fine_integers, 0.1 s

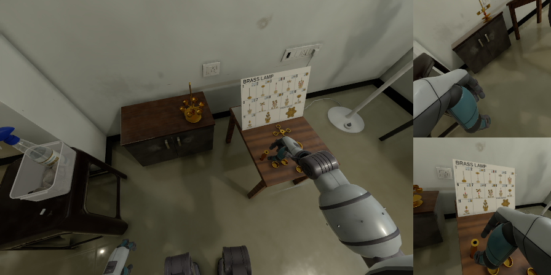R 552 -372 514, 18 34 -92, 89 -46 0, 23, tips 22 28 153, 22 88 155, 9 54 93. L 200 339 336, -1 0 -100, -100 0 1, 45, tips 21 -25 153, 30 -91 154, 6 -91 154. Base. Head -7 58. Camera 246 -8 1214, 52 -6 -85, -12 -99 0
55225,-37205,51419,-24810,-15003,-4928,2257,2169,2815,15285,2239,8819,15472,888,5405,9326,20033,33918,33623,22180,-22173,-95,4550,2130,-2504,15274,2981,-9071,15447,577,-9116,15418,0,0,0,-1216,10139

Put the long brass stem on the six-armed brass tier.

55877,-36036,49216,-24822,-15001,-4932,2266,2168,2830,15287,2222,8789,15470,887,5404,9336,20036,33924,33622,22179,-22172,-89,4559,2142,-2482,15276,2978,-9073,15445,580,-9117,15414,11,0,1,-1188,10139
